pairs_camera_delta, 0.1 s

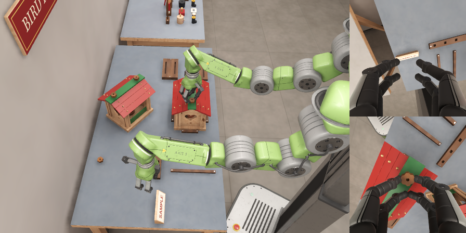R 76 -95 1387, -2 62 78, -86 39 -33, 21, tips 18 -18 147, 18 19 146, -18 6 142, -18 -6 142. L -101 248 1084, -2 62 78, 31 -74 60, 34, tips 18 25 146, 18 -25 147, -18 -25 147, -18 25 147. Base. Camera 1254, 1 -62 -78

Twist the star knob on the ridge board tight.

R: position x=+8 y=-2 z=+3 rotation rx=-0.3 ry=+17.8 rz=+22.2 grip=-15 thumb thumb_x=+0 thumb_y=+12 thumb_z=-5 index index_x=+0 index_y=-18 index_z=-7 middle middle_x=+0 middle_y=-5 middle_z=-2 ring ring_x=+0 ring_y=+5 ring_z=-2 | L: position x=+0 y=+0 z=+0 grip=+1 index index_x=+0 index_y=+0 index_z=+0 middle middle_x=+0 middle_y=+0 middle_z=+0 ring ring_x=+0 ring_y=+0 ring_z=+0 | base forward=+0 left=+0 turn_left=+0.0
